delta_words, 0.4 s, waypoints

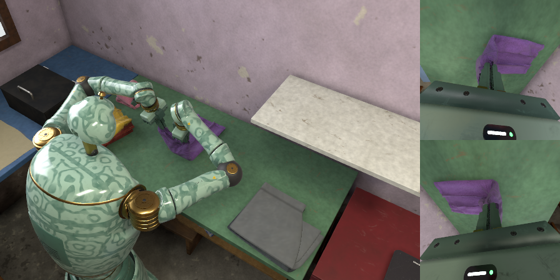R -104 1141 1106, 0 96 27, -49 24 -84, 4. L -209 1142 1186, 25 96 9, 60 -23 77, 4. Base. Camera 1296, 0 72 69, 100 0 0

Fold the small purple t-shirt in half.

R right 29 up 8 away 41 tipaway 4 tipright 3 open 2 L right 24 up 8 away 36 tipaway 4 tipright 3 open 2 B500500500
